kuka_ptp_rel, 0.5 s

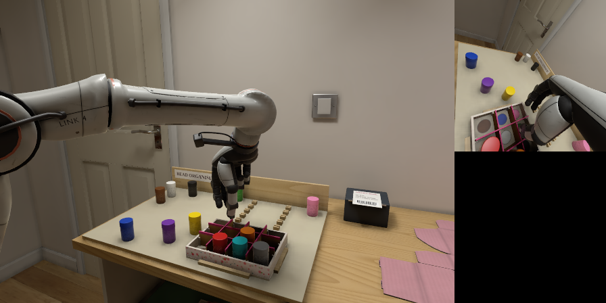R joints 32 12 84 9 91 -107, 589 -171 107, -1 0 -100, 74 67 -1, 47, tips 21 32 177, 33 100 178, 9 100 178, -14 57 93, -30 55 85. Torso joints 243. Base. Camera -26 -471 410, 88 42 -22, 43 -90 -2

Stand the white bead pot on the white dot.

PTP_REL {A1 -12.68, A2 0.55, A3 -0.67, A4 1.47, A5 -11.59, A6 18.65}
GRIP(47.2)
